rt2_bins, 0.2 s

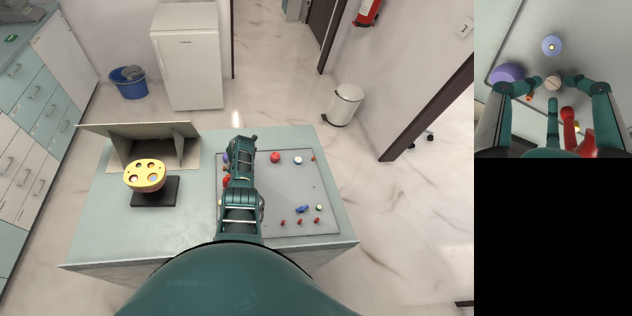R 633 -57 907, 0 0 -100, -99 -15 0, 41, tips 0 -29 152, 25 14 152, -25 14 152. Base. Head -5 54. Camera 102 -6 1722, 58 -5 -81, -9 -100 0

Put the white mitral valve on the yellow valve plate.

0 128 128 126 128 128 128 183 128 128 128 128 128 128 128 128 128 128 128 128 128 128
